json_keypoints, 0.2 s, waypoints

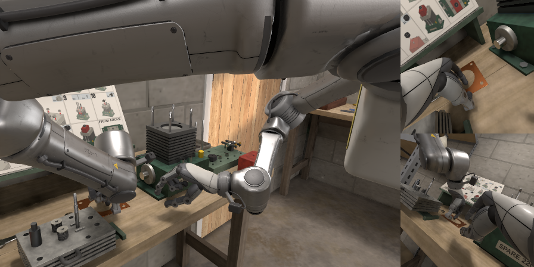R 505 123 62, 59 43 -69, 65 26 72, 12, tips 15 31 134, 17 70 135, 7 47 80, -11 44 72. L 618 212 13, 0 -8 -100, -100 6 0, 10, tips 17 -32 122, 18 -70 123, 7 -47 80, -11 -44 71. Base. Camera 42 512 422, 64 -71 -29, -73 -68 6
{"right": {"points": [434.4, 71.1, 144.2, 494.6, 118.7, 50.6, 515.0, 126.9, 73.2], "thumb": [15.3, 30.7, 133.9], "index": [16.6, 70.1, 135.3], "middle": [6.7, 46.9, 80.5], "ring": [-10.6, 43.5, 71.6]}, "left": {"points": [618.8, 222.2, 132.2, 603.4, 213.0, 12.6, 633.4, 211.1, 12.7], "thumb": [16.6, -32.0, 122.0], "index": [18.0, -69.8, 123.4], "middle": [6.6, -46.8, 79.9], "ring": [-11.1, -43.7, 71.0]}, "base": [0.0, 0.0, 0.000]}

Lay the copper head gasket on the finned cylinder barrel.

{"right": {"points": [433.9, 72.2, 144.2, 494.8, 118.6, 50.5, 515.4, 126.7, 73.2], "thumb": [14.9, 31.4, 133.9], "index": [16.3, 70.6, 135.3], "middle": [6.6, 46.8, 81.0], "ring": [-11.5, 43.2, 71.3]}, "left": {"points": [618.4, 222.4, 120.2, 603.6, 212.9, 0.6, 633.1, 211.2, 0.7], "thumb": [16.6, -31.9, 122.0], "index": [18.4, -69.8, 123.4], "middle": [7.0, -46.9, 79.4], "ring": [-11.1, -43.8, 70.8]}, "base": [-0.1, -0.1, -0.001]}
